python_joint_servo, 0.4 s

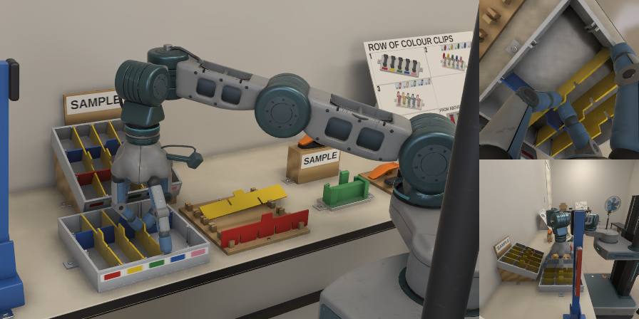R joints 28 -76 69 20 -72 89 30, 480 343 56, 0 1 -100, -1 100 1, 0, tips 0 -8 156, 98 0 155, 0 8 157, -98 0 155. Torso joints 509. Camera -513 776 636, 78 -50 -39, -52 -85 5
arm.servo_j([0.485, -1.332, 1.211, 0.352, -1.257, 1.561, 0.527])
arm.gripper.move(0.000)
arm.move_thumb(0.000, -0.008, 0.156)
arm.move_index(0.098, 0.000, 0.155)
arm.move_middle(0.000, 0.008, 0.157)
arm.move_ring(-0.098, 0.000, 0.155)
torso.move(0.509)

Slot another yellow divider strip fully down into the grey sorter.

arm.servo_j([0.485, -1.332, 1.213, 0.352, -1.257, 1.561, 0.528])
arm.gripper.move(0.007)
arm.move_thumb(0.000, -0.014, 0.156)
arm.move_middle(0.000, 0.014, 0.157)
